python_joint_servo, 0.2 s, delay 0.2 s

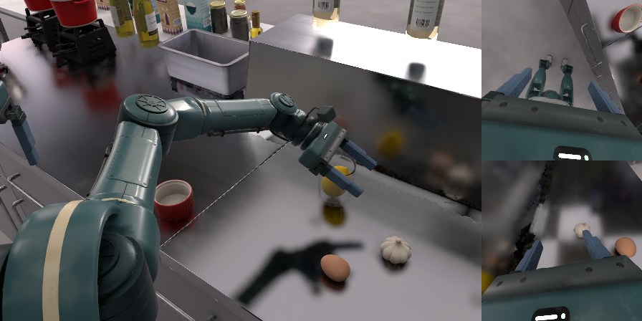R joints 89 -1 113 61 13 60 98, 425 -621 123, -49 -72 -50, -82 57 -1, 78. L joints 120 16 -91 101 -60 92 -94, 353 -3 303, 0 0 -100, 0 -100 0, 110. Torso joints 464. Camera -226 -360 689, 80 -3 -60, -9 -99 -7
right.servo_j([1.557, -0.015, 1.971, 1.059, 0.225, 1.045, 1.708])
right.gripper.move(0.078)
left.servo_j([2.102, 0.277, -1.587, 1.766, -1.045, 1.598, -1.648])
left.gripper.move(0.110)
torso.move(0.464)

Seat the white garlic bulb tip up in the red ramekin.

right.servo_j([1.665, 0.150, 2.074, 1.098, 0.331, 1.054, 1.670])
left.servo_j([2.101, 0.277, -1.588, 1.768, -1.046, 1.596, -1.646])
torso.move(0.465)
